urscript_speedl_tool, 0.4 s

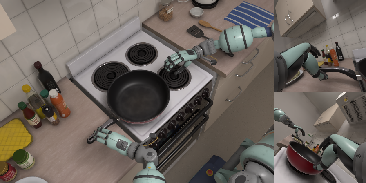R 100 957 802, -70 64 -32, -58 -77 -28, 60, tips 15 9 125, 21 84 126, 4 84 125, -12 85 122. L -198 944 466, -57 63 52, 71 70 -8, 70, tips 15 -4 125, 21 -90 125, 4 -90 125, -12 -90 122. Camera 1095, -6 81 58, 100 8 0

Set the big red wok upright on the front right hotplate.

speedl(in_tool([0.000, 0.000, 0.000, 0.00, 0.00, 0.00]), a=5) # right
rq_move(96) # right
set_thumb([0.000, 0.000, 0.000]) # right
set_index([0.000, 0.000, 0.000]) # right
set_middle([0.000, 0.000, 0.000]) # right
set_ring([0.000, 0.000, 0.000]) # right
speedl(in_tool([0.043, 0.002, 0.003, 0.00, 0.05, 0.09]), a=5) # left
rq_move(68) # left
set_thumb([0.000, 0.000, 0.000]) # left
set_index([0.000, 0.000, 0.000]) # left
set_middle([0.000, 0.000, 0.000]) # left
set_ring([0.000, 0.000, 0.000]) # left
